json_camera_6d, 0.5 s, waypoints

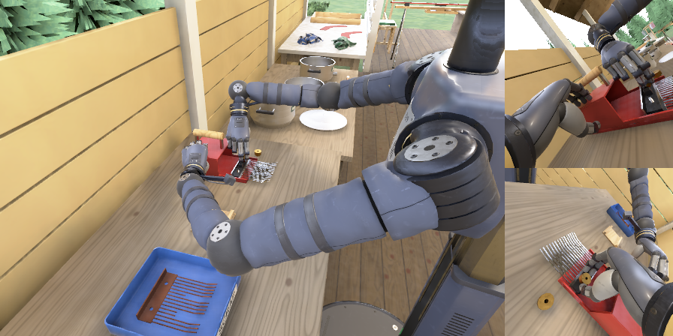R -29 -44 1086, 1 83 55, 0 55 -83, 25, tips 15 27 124, 24 66 125, 6 66 125, -10 40 66, -21 39 60. L -158 -23 1014, -5 16 99, 4 99 -15, 48, tips 15 -15 124, 21 -78 125, 5 -78 125, -13 -79 122, -28 -81 110. Base. Camera 628, 0 -82 -57
{"right": {"position": [-0.029, -0.044, 1.086], "rotation": [1.000, -0.008, -0.001, 0.004, 0.553, -0.833], "gripper": 0.025, "thumb": [0.015, 0.027, 0.124], "index": [0.024, 0.066, 0.125], "middle": [0.006, 0.066, 0.125], "ring": [-0.010, 0.040, 0.066], "little": [-0.021, 0.039, 0.060]}, "left": {"position": [-0.158, -0.023, 1.014], "rotation": [0.998, -0.034, 0.057, 0.042, 0.987, -0.154], "gripper": 0.048, "thumb": [0.015, -0.015, 0.124], "index": [0.021, -0.078, 0.125], "middle": [0.005, -0.078, 0.125], "ring": [-0.013, -0.079, 0.122], "little": [-0.028, -0.081, 0.110]}, "base": [0.000, 0.000, 0.000]}

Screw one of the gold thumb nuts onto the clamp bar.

{"right": {"position": [-0.031, -0.044, 1.088], "rotation": [0.998, 0.029, -0.050, -0.058, 0.550, -0.833], "gripper": 0.005, "thumb": [0.015, 0.034, 0.122], "index": [0.023, 0.062, 0.124], "middle": [0.006, 0.061, 0.123], "ring": [-0.010, 0.040, 0.064], "little": [-0.021, 0.039, 0.057]}, "left": {"position": [-0.159, -0.009, 1.023], "rotation": [0.997, -0.045, 0.057, 0.055, 0.981, -0.189], "gripper": 0.033, "thumb": [0.015, -0.015, 0.124], "index": [0.020, -0.077, 0.125], "middle": [0.004, -0.059, 0.121], "ring": [-0.013, -0.079, 0.122], "little": [-0.028, -0.081, 0.110]}, "base": [0.000, 0.000, 0.000]}
